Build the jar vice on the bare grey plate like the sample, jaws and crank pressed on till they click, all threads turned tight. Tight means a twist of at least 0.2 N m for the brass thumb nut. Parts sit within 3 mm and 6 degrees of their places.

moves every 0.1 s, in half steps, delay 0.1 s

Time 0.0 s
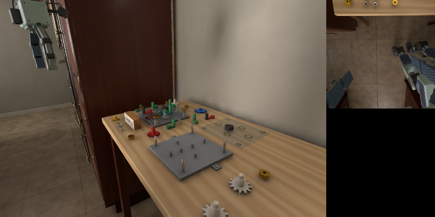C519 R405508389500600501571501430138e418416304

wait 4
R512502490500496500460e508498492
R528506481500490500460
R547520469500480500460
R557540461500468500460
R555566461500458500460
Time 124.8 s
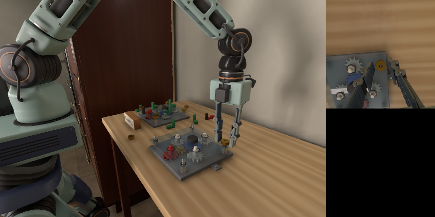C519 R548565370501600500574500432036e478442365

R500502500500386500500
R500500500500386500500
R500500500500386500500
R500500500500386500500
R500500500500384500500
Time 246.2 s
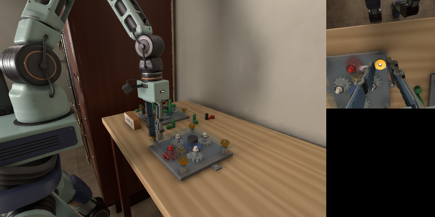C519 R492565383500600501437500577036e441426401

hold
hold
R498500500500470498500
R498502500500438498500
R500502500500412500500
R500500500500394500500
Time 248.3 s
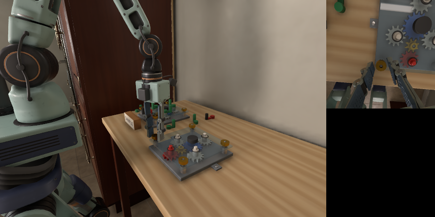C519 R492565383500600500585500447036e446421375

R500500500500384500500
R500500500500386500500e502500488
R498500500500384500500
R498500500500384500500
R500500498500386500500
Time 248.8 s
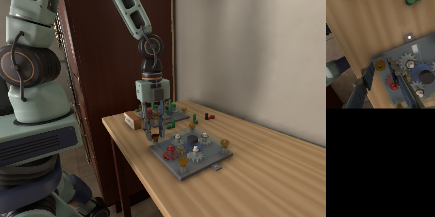C519 R492565383501600500586499550036e446421371

R500500500500386500500
R500500500500388500500
R500500500500404500500
R500500500500426500481
R500500500500458500500
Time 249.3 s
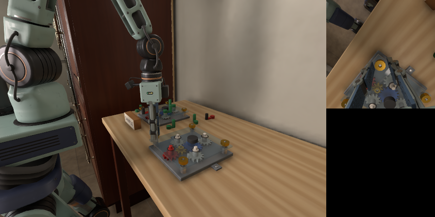C519 R492565383501600500502500600036e448421365

hold
hold
hold
hold
hold
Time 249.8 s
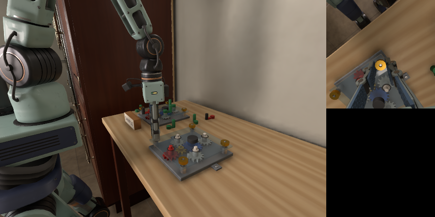C519 R492565382501600500483501599026e448421363

hold
R500500502502530500500
R500500502502562500500
R500500504500588500500
R500500504500606498500
R500500502502616498500
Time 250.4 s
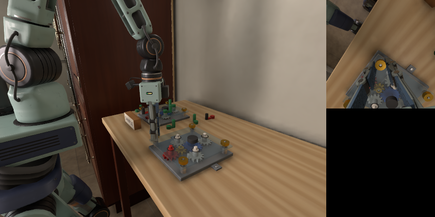C519 R492565382501600500523500597026e447421366

R500500502502618500500
R500500504502618500500
R500500504500618500500
R500500504500618500500
R500500504500618500500
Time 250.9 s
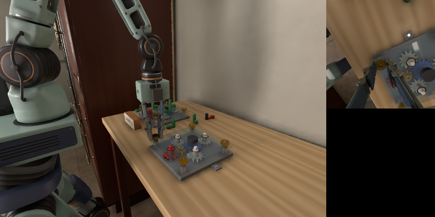C519 R492565382500600500597500526026e446421372

R500500504500618500500
R500500504500618498500
R500500504500616498500
R500500504500618500500
R500500504500616500500
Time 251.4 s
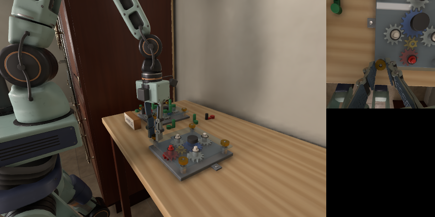C519 R491565382500600500567500426026e445421377

R500500502500616500500
R500500502500616500500
R500500502500616498500
R500500502500616498500
R502500502500618500500
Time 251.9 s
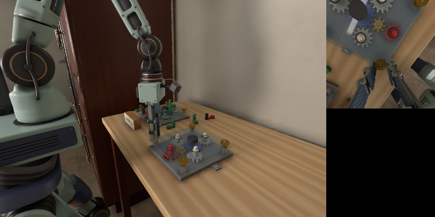C519 R491565382500600501466501406026e444421383

R502500502500616500500
R502500502500616500500
R502500502500616500500
R502498502500614500500
R502498502500614500500
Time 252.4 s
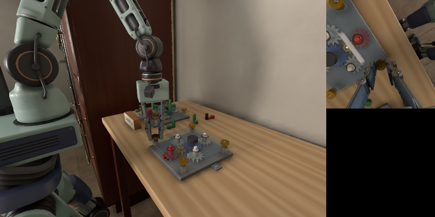C519 R491566382501600501401501488026e443423391

R502498502500614498500
R502498502500598498500
R502498502500574498510
R502498502500542498500
R502498502500514500500
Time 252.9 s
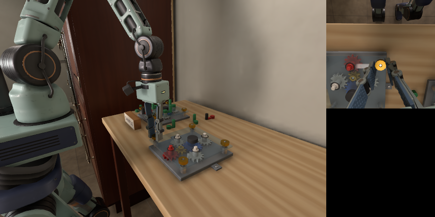C519 R491566382501600501432500573026e441425399

hold
hold
hold
R498500500500470500500
R498500500500438500500
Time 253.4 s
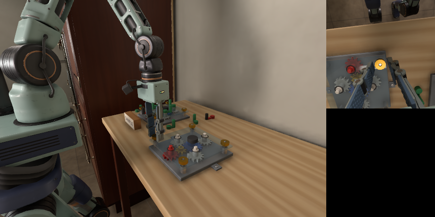C519 R492565383501600501434500575036e441426400

R498500500500412500500
R500500500500394498500
R500500500500388500500
R500500498500384500500
R502500500500384500500
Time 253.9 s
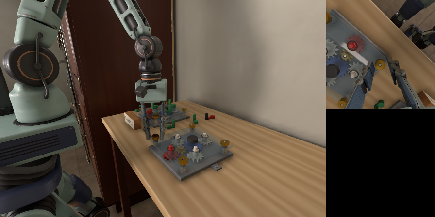C519 R491565383501600501400501493036e442423392

R500500500500384500500
R500500500500384500500
R500500500500386500500
R500500500500386500500
R500500500500386500500
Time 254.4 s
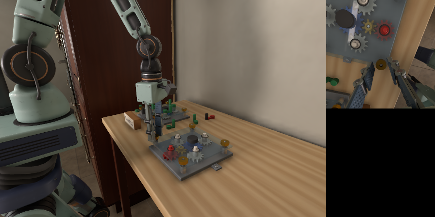C519 R492565383501600501460501408036e444421383

R498500500500386500500
R498500500500386500500
R500500500500384500500
R500500500500384500500
R500500500500386500500
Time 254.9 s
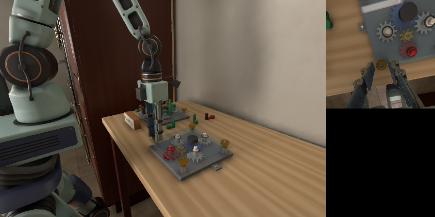C519 R491565383500600501563500422036e445421377

R500500500500386500500
R500500500500384500500
R500502500500384500500
R500502500500386500500
R500500500500386500500
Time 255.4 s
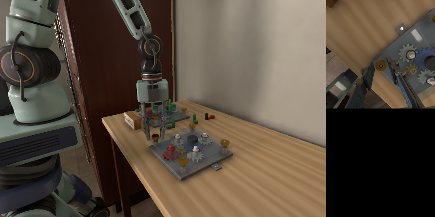C519 R491566383500600500598500520036e447421371

R500500500500386500500
R500500500500386500500e502500486
R500500500500384500500
R500500500500388500500
R500500500500404500500
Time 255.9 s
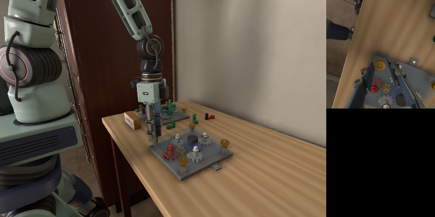C519 R491566383501600500528500596036e448421366

R500500500500426500481
R498500500500460500500
R500500500500486500500
R500500502
hold
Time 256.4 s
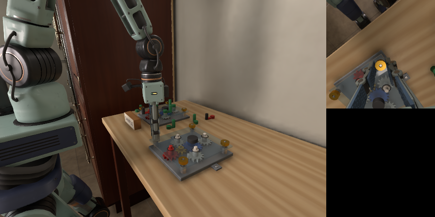C519 R491566382501600499482501598026e448421363

hold
hold
hold
R500500502502530500500
R500500502502564500500
R500500502502590498500
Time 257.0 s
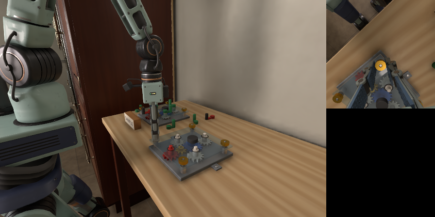C519 R491566382501600500498500600026e448421363

R500500502500606498500
R500500502500614500500
R500500502502616500500
R500500502500618500500
R500500502500616500500
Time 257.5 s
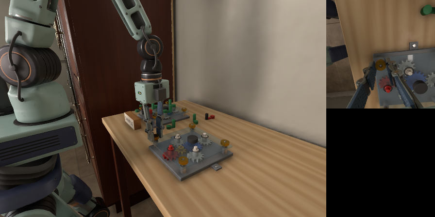C519 R491566382501600500583499555026e447421369

R500500502500616500500
R500500502500616500500
R500500502500614500500
R500500502500614500500
R500500502500616500500
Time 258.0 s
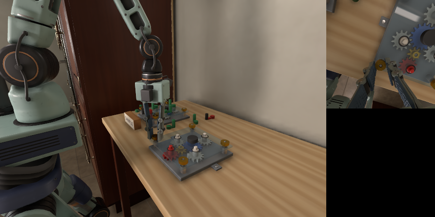C519 R492566382500600500587500451026e446421375

R500500502500616500500
R500500502500616500500
R500500502500614500500
R500500502500614500500
R500500502500616500500
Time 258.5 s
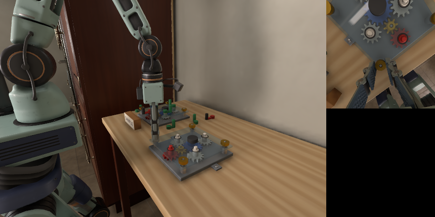C519 R492566382500600501497501400026e445421380

R500498502500616500500
R500498502500616500500
R500498502500616500500
R500498502500616500500
R500498502500616500500
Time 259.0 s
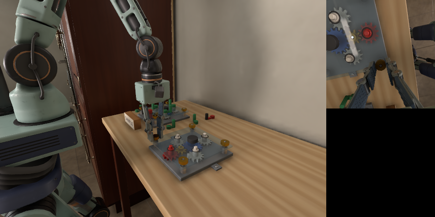C519 R491566382500600501410501457026e444422387

R500498502500616500500e489508542
R500498502500618500500
R500498502500614500500
R502498502500596500500
R502498502500574500510
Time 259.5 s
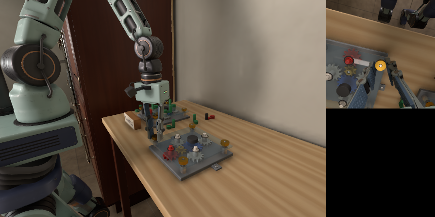C519 R491566382501600501418500558026e442425397

R502498502500542500500
hold
hold
hold
hold
R498500500498472500500
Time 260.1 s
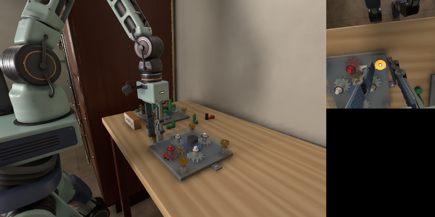C519 R492566383501600501436500577036e441426401

R498500500498440500500
R500500500500410500500
R500500500500394500500
R500500500500386500500
R500500500500384500500
